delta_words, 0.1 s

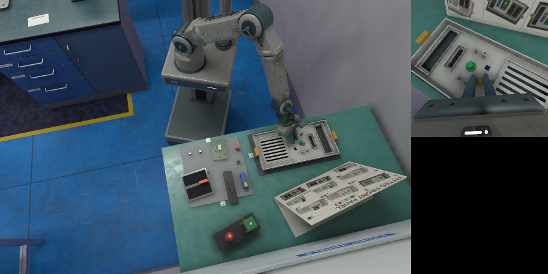R 386 1138 442, 42 82 -39, -68 0 -73, 18. Base. Camera 1176, -3 93 37, 100 3 0

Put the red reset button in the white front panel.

R left 5 up 27 near 1 B500500500
